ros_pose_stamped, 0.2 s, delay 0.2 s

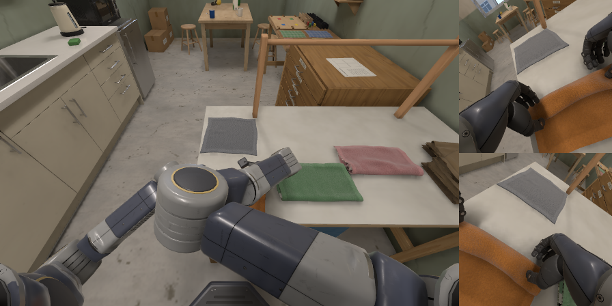R 480 -97 827, -19 15 -97, 98 0 -19, 32, tips 15 24 124, 21 70 125, 4 71 125, -13 71 122, -28 73 109. L 456 87 848, -5 -16 -99, -100 0 5, 34, tips 15 -23 124, 21 -71 125, 4 -72 126, -12 -71 122, -27 -73 109. Base. Head 0 48. Camera 112 1 1418, 67 0 -74, 0 -100 0
right_pose: {position: {x: 0.4803, y: -0.0968, z: 0.8271}, orientation: {x: -0.707, y: -0.696, z: 0.016, w: 0.122}}
right_gripper: {position: 0.0318}
right_thumb: {thumb_x: 0.0151, thumb_y: 0.0239, thumb_z: 0.1242}
right_index: {index_x: 0.0209, index_y: 0.0703, index_z: 0.1252}
right_middle: {middle_x: 0.0042, middle_y: 0.0711, middle_z: 0.1253}
right_ring: {ring_x: -0.0129, ring_y: 0.0711, ring_z: 0.1218}
right_little: {little_x: -0.0279, little_y: 0.0731, little_z: 0.1092}
left_pose: {position: {x: 0.4561, y: 0.0873, z: 0.8480}, orientation: {x: 0.707, y: -0.702, z: 0.037, w: 0.073}}
left_gripper: {position: 0.0337}
left_thumb: {thumb_x: 0.0146, thumb_y: -0.0227, thumb_z: 0.1244}
left_index: {index_x: 0.0210, index_y: -0.0712, index_z: 0.1254}
left_middle: {middle_x: 0.0041, middle_y: -0.0715, middle_z: 0.1256}
left_ring: {ring_x: -0.0123, ring_y: -0.0714, ring_z: 0.1217}
left_little: {little_x: -0.0275, little_y: -0.0733, little_z: 0.1092}
base: {forward: 0.0000, left: 0.0000, turn_left: 0.000}
head: {pan: 0.000, tilt: 0.838}

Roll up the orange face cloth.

right_pose: {position: {x: 0.4805, y: -0.0971, z: 0.8249}, orientation: {x: -0.707, y: -0.696, z: 0.016, w: 0.122}}
right_gripper: {position: 0.0334}
right_thumb: {thumb_x: 0.0152, thumb_y: 0.0221, thumb_z: 0.1244}
right_index: {index_x: 0.0209, index_y: 0.0711, index_z: 0.1253}
right_middle: {middle_x: 0.0042, middle_y: 0.0713, middle_z: 0.1253}
right_ring: {ring_x: -0.0128, ring_y: 0.0719, ring_z: 0.1218}
right_little: {little_x: -0.0279, little_y: 0.0739, little_z: 0.1091}
left_pose: {position: {x: 0.4756, y: 0.0873, z: 0.8474}, orientation: {x: 0.708, y: -0.698, z: 0.002, w: 0.110}}
left_gripper: {position: 0.0345}
left_thumb: {thumb_x: 0.0146, thumb_y: -0.0219, thumb_z: 0.1245}
left_index: {index_x: 0.0210, index_y: -0.0718, index_z: 0.1254}
left_middle: {middle_x: 0.0041, middle_y: -0.0714, middle_z: 0.1256}
left_ring: {ring_x: -0.0123, ring_y: -0.0715, ring_z: 0.1217}
left_little: {little_x: -0.0275, little_y: -0.0735, little_z: 0.1092}
base: {forward: 0.0000, left: -0.0001, turn_left: 0.000}
head: {pan: 0.001, tilt: 0.838}
